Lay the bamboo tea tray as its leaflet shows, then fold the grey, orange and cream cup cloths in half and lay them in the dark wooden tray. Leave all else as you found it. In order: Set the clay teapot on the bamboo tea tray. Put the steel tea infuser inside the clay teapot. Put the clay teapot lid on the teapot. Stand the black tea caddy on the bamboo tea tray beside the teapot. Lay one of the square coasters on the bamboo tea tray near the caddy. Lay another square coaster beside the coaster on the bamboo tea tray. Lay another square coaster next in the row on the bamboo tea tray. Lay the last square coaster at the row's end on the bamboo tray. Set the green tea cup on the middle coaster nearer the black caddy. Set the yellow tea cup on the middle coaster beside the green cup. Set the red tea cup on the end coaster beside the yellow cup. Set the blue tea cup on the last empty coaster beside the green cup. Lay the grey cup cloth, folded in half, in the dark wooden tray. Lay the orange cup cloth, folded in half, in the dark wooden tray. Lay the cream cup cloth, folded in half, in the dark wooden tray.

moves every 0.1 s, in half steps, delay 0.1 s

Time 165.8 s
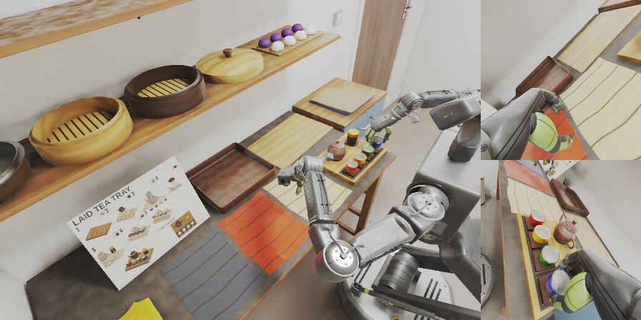C541 R636718506500600500400500504043t515517624i523574625m506576626r490543556l478542551e735681518 L527706432500600500553500415047t515484624i524422625m506422625r490460566l479461559e542677337

hold
hold
hold
R500500500
R499502502
R498504503
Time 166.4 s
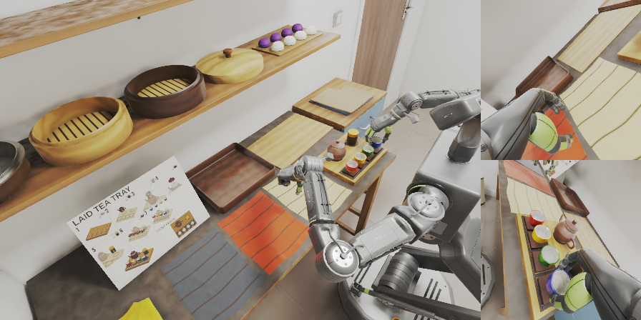C541 R636718506500600500400500504043t515517624i523574625m506576626r490543556l478542551e734681518 L527706432500600500553500415047t515484624i524422625m506422625r490460566l479461559e542677337

R498506503
R499506502
R500506500
R500506500
R500506500
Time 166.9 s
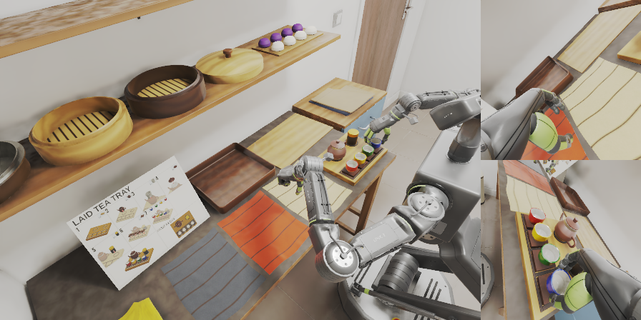C541 R636720506500600500400500504043t515517624i523574625m506576626r490543556l478542551e734682518 L527706432500600500553500415047t515484624i524422625m506422625r490460566l479461559e542677337

R500506500
R500506500
R500498500
hold
hold
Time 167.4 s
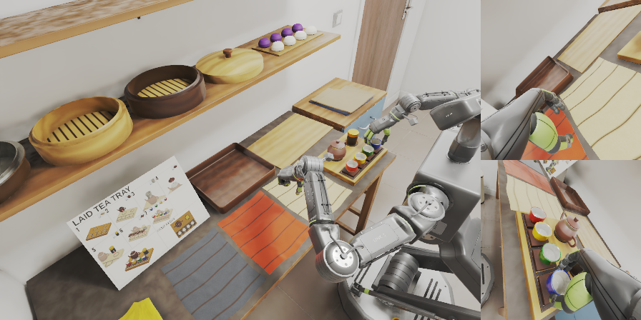C541 R636721506500600500400500504043t515517624i523574625m506576626r490543556l478542551e735682518 L527706432500600500553500415047t515484624i524422625m506422625r490460566l479461559e542677337

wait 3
Rt502512499i500494499m500494499
Rt501505500i500498500m500497500
Rt500499500i500501500m500501500
Rt499497500i500503500m500503500
Rt500496500i500505500m500505500
Rt500493500i500509500m500508500r500500503l500499503
